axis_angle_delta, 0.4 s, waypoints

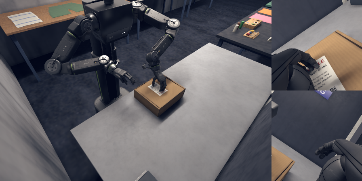R 449 -173 177, 61 19 -77, 79 0 62, 74, tips 13 -4 105, 20 83 105, 6 83 106, -9 33 56, -18 33 50. L 534 -6 92, 4 -19 -98, -100 0 -4, 54, tips 12 -8 104, 18 -72 105, 4 -77 104, -11 -72 102, -23 -75 92. Base. Camera 965 -602 796, -51 48 -71, 67 74 1

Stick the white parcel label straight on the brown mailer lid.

right position: 0.0 0.0 0.0; gripper: 8.1; thumb: 0.0 -0.6 -0.1; index: 0.0 0.6 -0.1; middle: 0.0 0.7 0.0; ring: 0.0 0.0 0.0; little: 0.0 0.0 0.0
left position: 0.0 0.0 -0.1; rotation: -0.72 0.57 -0.40 0.1; gripper: 8.1; thumb: 0.1 1.8 -0.1; index: 0.0 -1.3 -0.1; middle: 0.0 -1.4 0.0; ring: 0.0 -2.0 -0.1; little: 0.0 -1.0 -0.4
base: 0.0 0.0 0.0
